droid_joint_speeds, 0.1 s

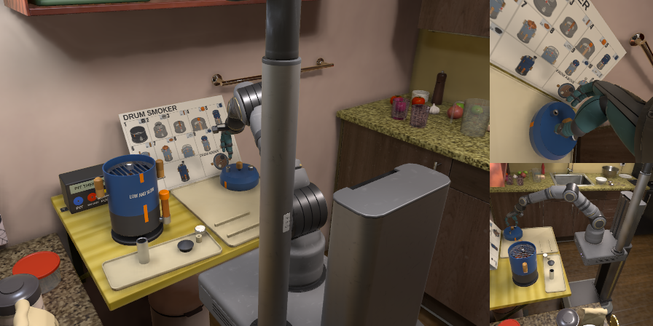R joints 5 40 -21 78 28 28 -19, 617 -183 144, 0 0 -100, 95 -31 0, 45, tips 12 10 105, 20 68 106, 6 68 106. Torso joints 596. Base. Camera -489 519 718, 74 -52 -43, -57 -82 0

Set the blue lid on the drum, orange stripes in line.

[0.30, 0.37, 0.08, -0.39, 0.08, 0.01, -0.06, 0.44, 0.000, 0.000, 0.000, 0.000, 0.000, 0.000, 0.000, 0.000, 0.000, 0.000, 0.000, 0.000, 0.00]
